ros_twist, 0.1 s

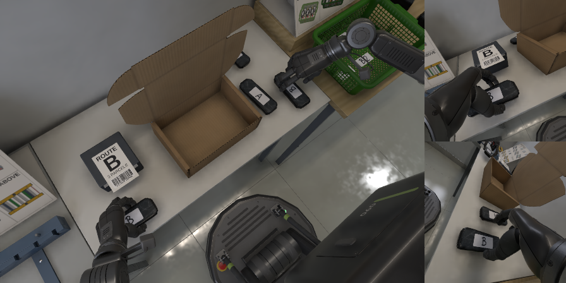R 406 -299 60, 12 7 -99, 31 94 11, 75, tips 15 2 124, 24 92 125, 7 92 125, -9 40 66, -21 39 60. L 368 306 48, 1 -38 -93, -100 6 -4, 50, tips 15 -12 125, 23 -78 125, 7 -77 125, -10 -41 57, -22 -41 52. Base. Camera 212 226 812, 24 -25 -94, -61 -79 5

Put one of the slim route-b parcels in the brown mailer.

right_twist: {linear: {x: 0.000, y: 0.000, z: 0.000}, angular: {x: 0.00, y: 0.00, z: 0.00}}
right_gripper: {position: 0.075}
right_thumb: {thumb_x: 0.000, thumb_y: 0.000, thumb_z: 0.000}
right_index: {index_x: 0.000, index_y: 0.000, index_z: 0.000}
right_middle: {middle_x: 0.000, middle_y: 0.000, middle_z: 0.000}
right_ring: {ring_x: 0.000, ring_y: 0.000, ring_z: 0.000}
right_little: {little_x: 0.000, little_y: 0.000, little_z: 0.000}
left_twist: {linear: {x: 0.000, y: 0.000, z: 0.000}, angular: {x: 0.00, y: 0.00, z: 0.00}}
left_gripper: {position: 0.034}
left_thumb: {thumb_x: -0.001, thumb_y: -0.046, thumb_z: -0.008}
left_index: {index_x: -0.003, index_y: 0.012, index_z: -0.001}
left_middle: {middle_x: 0.000, middle_y: 0.013, middle_z: -0.010}
left_ring: {ring_x: 0.001, ring_y: -0.015, ring_z: -0.001}
left_little: {little_x: 0.000, little_y: 0.000, little_z: 0.000}
cmd_vel: {linear: {x: 0.000, y: 0.000}, angular: {z: 0.00}}
